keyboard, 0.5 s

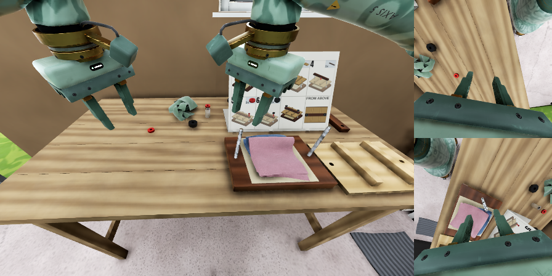R 87 158 264, -1 99 14, -66 -11 74, 47. L -186 160 253, -2 99 14, -55 10 -83, 45. Base. Head -3 41. Camera 364, 0 66 75, 100 0 0

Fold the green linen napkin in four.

B 26 115 0.0
